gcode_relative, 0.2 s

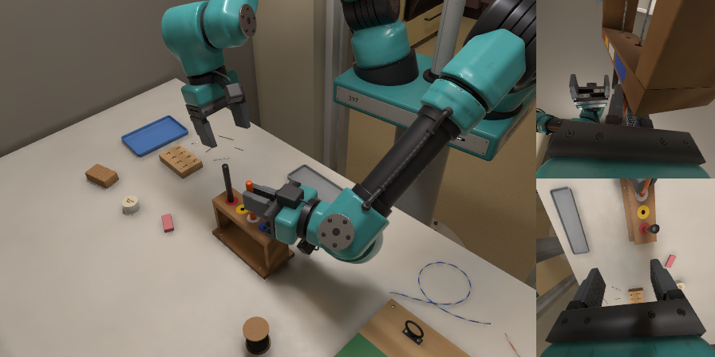R 683 -107 204, 2 26 -96, 100 -9 0, 70. L 742 15 145, 19 -98 0, 98 19 0, 11. Camera 1120 442 690, -52 -54 -66, -67 74 -7

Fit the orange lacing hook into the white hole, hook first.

T1 G91 G1 X0.0 Y-0.1 Z0.0
T2 G91 G1 X0.1 Y0.2 Z1.8 A0.0 B0.0 C0.0 S7.7
